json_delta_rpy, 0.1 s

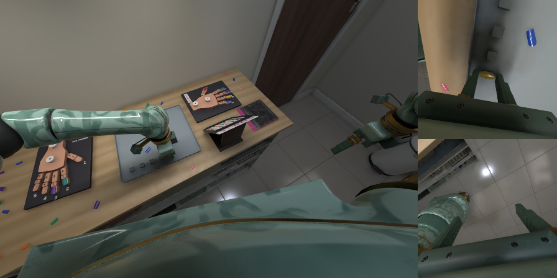R 236 -523 132, 0 0 -100, 0 -100 0, 110. L 396 94 25, 0 1 -100, 98 21 0, 34. Base. Camera 134 -14 548, 48 -10 -87, -21 -98 0

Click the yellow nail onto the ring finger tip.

{"left": {"position": {"x": -0.3, "y": 0.5, "z": -0.2}, "rotation": {"roll": -0.4, "pitch": 0.1, "yaw": 0.0}, "grip": 0.28}}
